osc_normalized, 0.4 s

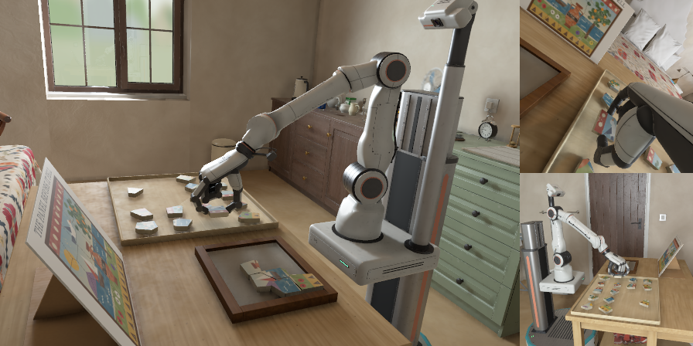R 530 -92 41, 3 -1 -100, 100 -7 3, 31, tips 22 30 159, 23 103 160, 9 64 89, -14 60 80, -31 59 72. Base. Camera 931 988 529, -42 -86 -30, -90 43 7

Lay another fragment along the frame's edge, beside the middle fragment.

[0.003, 0.016, 0.004, 0.001, 0.007, -0.014, 0.76, 0.000, 0.000, 0.000, 0.000, 0.000, 0.000, 0.000, 0.000, 0.000, 0.002, 0.010, -0.005, 0.000, 0.000, 0.000, 0.000, 0.000, 0.000]
